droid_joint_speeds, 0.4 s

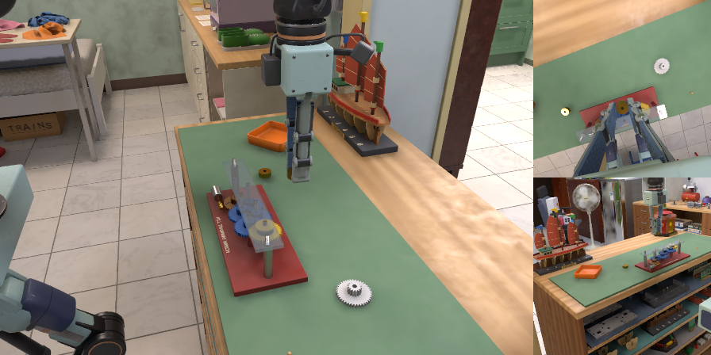R joints 53 47 68 77 -44 84 -162, 564 -141 149, -1 0 -100, -7 -100 0, 24. Torso joints 287. Base. Camera 378 -682 465, 21 83 -51, 97 -26 -2

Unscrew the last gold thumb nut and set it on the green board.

[-0.62, 0.23, -0.13, -0.50, -0.11, 0.15, 0.31, 0.89, -0.001, 0.000, 0.000, 0.000]
